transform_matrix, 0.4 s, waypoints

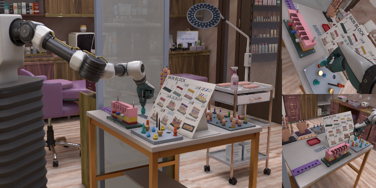R 433 -532 156, 0 -1 -100, 100 -4 0, 0, tips 15 37 124, 16 60 125, 7 44 65, -10 42 57, -22 41 52. Base. Camera -1363 -1356 588, 89 41 -19, 42 -91 0
matrix: 0.044 0.999 0.001 0.433 0.999 -0.044 -0.006 -0.532 -0.006 0.001 -1.000 0.156; gripper: 0.000; thumb: 0.015 0.037 0.124; index: 0.016 0.060 0.125; middle: 0.007 0.044 0.065; ring: -0.010 0.042 0.057; little: -0.022 0.041 0.052
base: 0.000 0.000 0.000

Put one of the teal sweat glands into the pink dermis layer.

matrix: -0.396 0.918 0.000 0.477 0.918 0.396 0.003 -0.417 0.002 0.001 -1.000 0.183; thumb: 0.016 0.044 0.122; index: 0.016 0.053 0.123; ring: -0.011 0.042 0.057; little: -0.021 0.041 0.052
